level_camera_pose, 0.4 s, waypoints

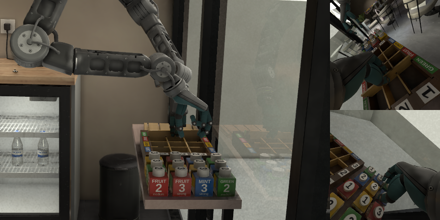R 94 416 1543, 0 100 0, 96 0 26, 42, tips 15 18 124, 24 75 125, 6 76 125, -10 40 66. L 59 514 1898, 4 100 4, 0 -4 100, 0, tips 16 -38 125, 24 -55 125, 7 -52 125, -10 -43 56. Base. Camera 582, 1 22 97, 100 -4 0
R524604636500600500596500526042t500500500i500500500m500500500r500500500 L515629725504600504500496600000t500500500i500500500m500500500r500500500 B500500500

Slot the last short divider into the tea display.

Rt500501500 L515631725504600505500495600000t501488496i499505498m499507497
